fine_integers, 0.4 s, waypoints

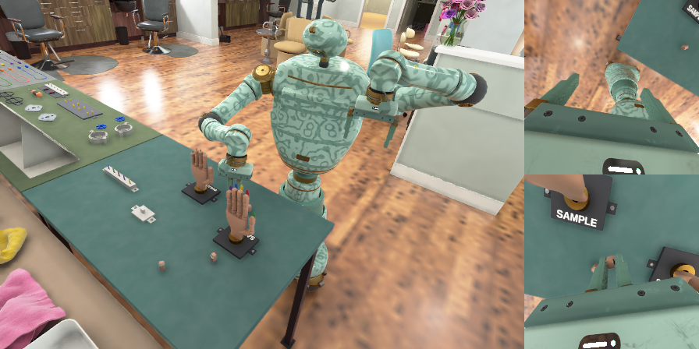R 537 -149 87, 20 5 -98, 20 -98 0, 15. L 391 223 343, 0 1 -100, 0 -100 -1, 110. Base. Camera 1255 195 749, -77 -26 -58, -37 93 7
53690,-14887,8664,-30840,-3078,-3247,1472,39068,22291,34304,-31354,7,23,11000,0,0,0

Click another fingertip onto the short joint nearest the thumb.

52754,-18091,15519,-30864,7450,-3242,0,39061,22287,34310,-31351,6,17,11000,-6,0,0
